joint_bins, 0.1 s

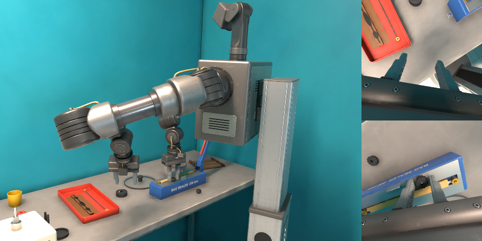R joints 83 13 -128 114 -56 -22 -144, 368 -139 86, 0 0 -100, 49 87 0, 32. L joints 67 48 -93 127 -54 -27 -88, 414 177 169, 20 -39 -90, -89 -46 1, 59. Torso joints 839. Base. Camera -288 1141 656, 43 -88 -20, -89 -45 4

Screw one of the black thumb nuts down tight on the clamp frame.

128 128 128 128 128 128 128 0 128 128 128 128 128 128 128 138 128 128 128 128
